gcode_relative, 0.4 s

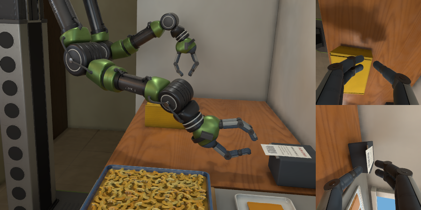R 747 -469 89, 97 -2 -23, 23 0 97, 27, tips 0 -22 145, 12 23 146, -12 22 146. L 560 140 171, 5 -10 -99, 100 5 4, 21, tips 0 20 146, 12 -18 147, -12 -18 147. Base. Camera 581 -1332 419, -9 96 -26, 99 10 3

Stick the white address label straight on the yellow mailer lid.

T1 G91 G1 X20.3 Y-0.4 Z-5.7 A-0.3 B-3.0 C0.1 S30.2
T1 M100 (thumb) 0.0 -2.1 0.9
T1 M100 (index) 0.0 1.0 0.9
T1 M100 (middle) 0.0 1.1 0.6
T2 G91 G1 X0.0 Y0.0 Z0.0 A0.0 B0.0 C0.0 S20.8
